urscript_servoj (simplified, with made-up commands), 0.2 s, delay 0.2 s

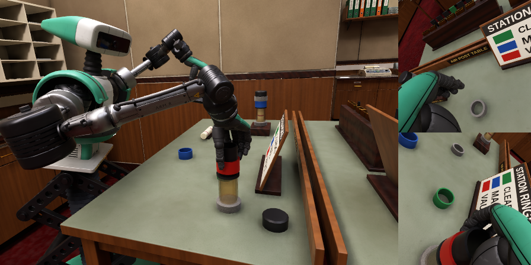R joints 71 82 -47 95 115 -79 -49, 492 -382 937, -2 0 -100, 50 87 -1, 52, tips 15 12 124, 21 78 126, 4 80 125, -13 73 122, -28 75 109. L joints 134 31 -90 109 84 -89 79, 485 13 1069, 0 0 -100, -100 0 0, 96, tips 15 12 123, 21 -106 124, 4 -106 125, -13 -107 122, -28 -104 102. Torso joints 169. Base. Camera 383 -944 1171, 8 96 -27, 99 -10 -6
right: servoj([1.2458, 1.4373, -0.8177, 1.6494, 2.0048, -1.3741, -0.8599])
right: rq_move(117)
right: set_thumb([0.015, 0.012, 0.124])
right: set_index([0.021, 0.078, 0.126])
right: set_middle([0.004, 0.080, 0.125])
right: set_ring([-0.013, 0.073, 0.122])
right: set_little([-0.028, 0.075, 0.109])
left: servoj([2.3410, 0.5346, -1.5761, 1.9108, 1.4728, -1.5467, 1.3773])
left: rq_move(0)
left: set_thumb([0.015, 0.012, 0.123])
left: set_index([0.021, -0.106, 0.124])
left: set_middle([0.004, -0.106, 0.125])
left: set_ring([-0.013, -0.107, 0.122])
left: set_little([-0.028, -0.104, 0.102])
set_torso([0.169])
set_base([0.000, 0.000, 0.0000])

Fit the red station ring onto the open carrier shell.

right: servoj([1.2299, 1.4423, -0.8241, 1.6527, 2.0073, -1.3535, -0.8711])
right: rq_move(155)
right: set_thumb([0.016, 0.025, 0.123])
right: set_index([0.020, 0.071, 0.124])
right: set_middle([0.004, 0.075, 0.124])
right: set_ring([-0.013, 0.072, 0.121])
left: set_middle([0.004, -0.105, 0.125])
